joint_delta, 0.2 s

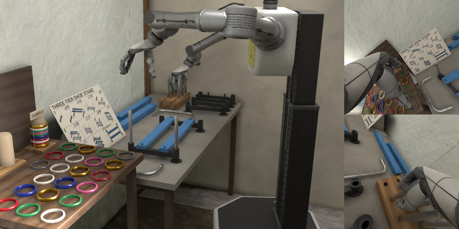R joints 10 85 -39 80 121 -29 -48, 488 -671 121, 0 1 -100, 94 34 0, 32, tips 15 27 134, 26 75 135, 7 75 135, -11 44 71. L joints 72 90 -67 109 -97 50 -151, 595 319 434, 7 -2 -100, -97 25 -7, 104, tips 9 10 133, 25 -112 135, 6 -113 135, -11 -113 131. Torso joints 742. Base. Camera 356 2009 809, 6 -95 -31, -100 -7 0

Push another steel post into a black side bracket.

R505493492493499506495501t500500500m500500501r500500500 L500500500500501501500500 B500500500
